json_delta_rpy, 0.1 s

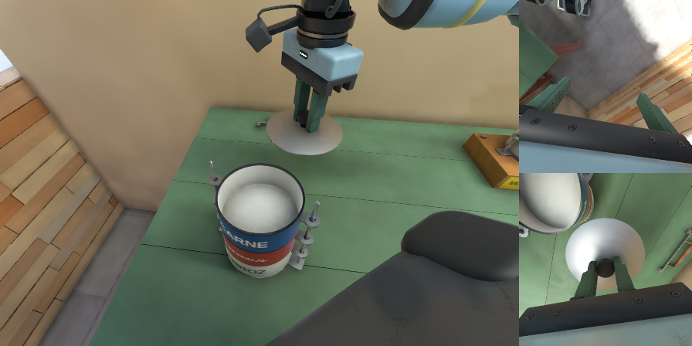R 457 -266 218, 1 0 -100, 100 -4 1, 27. L 327 377 288, 0 0 -100, 0 100 0, 110. Base. Head -29 47. Camera 211 -39 437, 59 -33 -74, -49 -87 0

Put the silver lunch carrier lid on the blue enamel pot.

{"right": {"position": {"x": -10.0, "y": 17.8, "z": 8.3}, "rotation": {"roll": 0.1, "pitch": 0.1, "yaw": 5.6}, "grip": 0.00}}
